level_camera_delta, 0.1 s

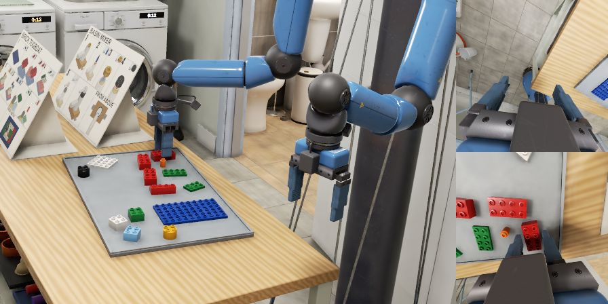R -132 769 1883, 0 100 0, -45 0 90, 42. L 209 601 1244, 0 100 0, -70 0 72, 94. Base. Camera 808, 3 38 93, 100 -7 0

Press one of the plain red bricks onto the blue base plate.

R500509500 L500500500 B500500500
